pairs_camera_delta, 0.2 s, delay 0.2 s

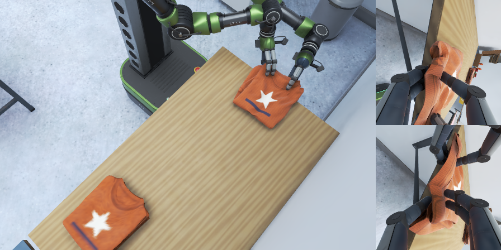R 330 -219 1230, 11 97 20, 7 19 -98, 21, tips 0 -20 146, 12 19 147, -12 19 146. L 407 -155 1205, -41 86 29, -28 18 -94, 4, tips 0 9 143, 12 -12 145, -12 -12 145. Base. Camera 1102, 1 -35 -94

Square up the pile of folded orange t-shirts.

R: position x=-3 y=+1 z=+4 grip=-15 thumb thumb_x=+0 thumb_y=+8 thumb_z=+0 index index_x=+0 index_y=-9 index_z=+0 middle middle_x=+0 middle_y=-8 middle_z=+0 | L: position x=-1 y=+1 z=+2 grip=-4 thumb thumb_x=+0 thumb_y=-9 thumb_z=-4 index index_x=+0 index_y=+9 index_z=-3 middle middle_x=+0 middle_y=+7 middle_z=-3 | base forward=+0 left=+0 turn_left=+0.0
